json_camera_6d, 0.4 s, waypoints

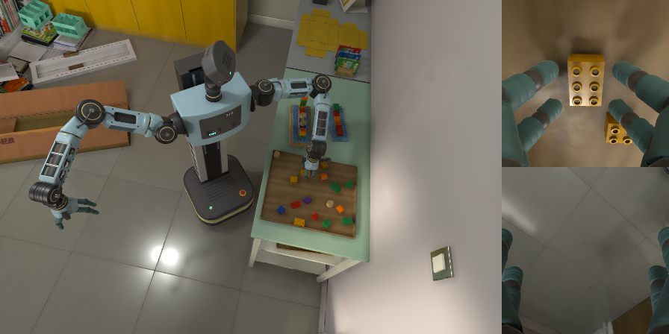R -677 190 1144, -5 48 88, 88 -39 27, 112, tips 19 -66 131, 19 66 131, -19 66 131, -19 -66 131. L 289 20 1509, -5 47 88, 0 88 -48, 42, tips 19 29 131, 19 -29 131, -19 -29 131, -19 29 131. Base. Camera 1358, 5 -48 -88
{"right": {"position": [-0.677, 0.190, 1.144], "rotation": [-0.472, -0.786, 0.399, 0.880, -0.393, 0.266], "gripper": 0.112, "thumb": [0.019, -0.066, 0.131], "index": [0.019, 0.066, 0.131], "middle": [-0.019, 0.066, 0.131], "ring": [-0.019, -0.066, 0.131]}, "left": {"position": [0.289, 0.020, 1.509], "rotation": [0.999, 0.023, 0.046, 0.002, 0.880, -0.475], "gripper": 0.042, "thumb": [0.019, 0.029, 0.131], "index": [0.019, -0.029, 0.131], "middle": [-0.019, -0.029, 0.131], "ring": [-0.019, 0.029, 0.131]}, "base": [0.000, 0.000, 0.000]}

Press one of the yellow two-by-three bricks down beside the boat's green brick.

{"right": {"position": [-0.677, 0.190, 1.144], "rotation": [-0.472, -0.786, 0.399, 0.880, -0.393, 0.267], "gripper": 0.112, "thumb": [0.019, -0.066, 0.131], "index": [0.019, 0.066, 0.131], "middle": [-0.019, 0.066, 0.131], "ring": [-0.019, -0.066, 0.131]}, "left": {"position": [0.287, 0.029, 1.525], "rotation": [0.998, 0.025, 0.050, 0.002, 0.879, -0.477], "gripper": 0.014, "thumb": [0.019, 0.022, 0.131], "index": [0.019, -0.020, 0.131], "middle": [-0.019, -0.022, 0.131], "ring": [-0.019, 0.022, 0.131]}, "base": [0.000, 0.000, 0.000]}
